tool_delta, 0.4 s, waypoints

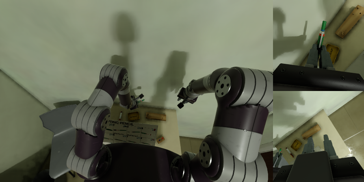R 300 592 405, 8 94 32, 85 10 -51, 30. L -4 734 477, 26 81 53, 33 44 -84, 12. Base. Camera 974, 0 78 63, 100 0 0

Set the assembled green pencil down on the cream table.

R500501501500500500500 L572610555456476530488 B500500500
